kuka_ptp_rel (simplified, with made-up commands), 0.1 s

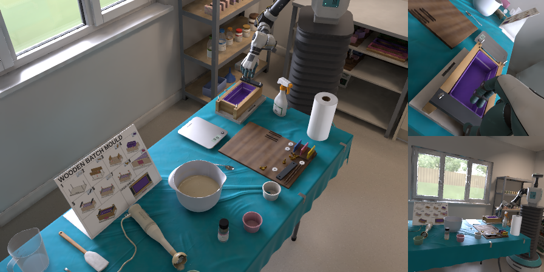R joints -12 33 117 12 -71 37, 390 -383 119, -2 0 -100, 94 -35 -1, 34, tips 16 22 124, 24 71 125, 6 72 125, -10 40 66, -21 39 60. Torso joints 407. Base. Camera 2351 -213 1434, -72 -16 -67, -22 98 0

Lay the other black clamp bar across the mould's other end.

PTP_REL {A1 -0.61, A2 6.27, A3 -1.79, A4 7.22, A5 2.84, A6 -1.41}
GRIP(28.7)
